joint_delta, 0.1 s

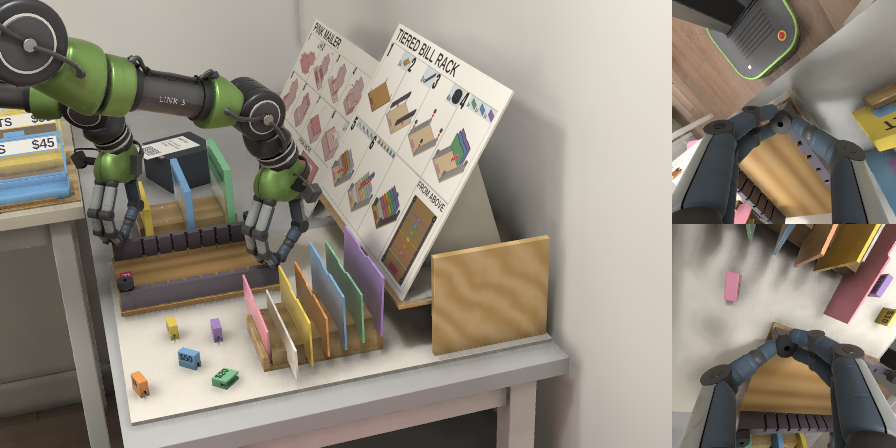R joints -18 33 37 7 -43 166, 615 -43 63, -20 -10 -98, -86 -46 22, 13, tips 0 -15 144, 12 14 146, -12 16 146. L joints -18 -8 92 -26 -73 -110, 398 138 60, -16 -16 -97, 66 72 -23, 13, tips 0 15 145, 12 -15 147, -12 -15 146. Torso joints 805. Base. Camera 352 -1324 691, 25 88 -41, 95 -29 -5

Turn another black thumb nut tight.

R500500501499498501498t500499500 L501500501502500500496t500501500i500500500 B500500500
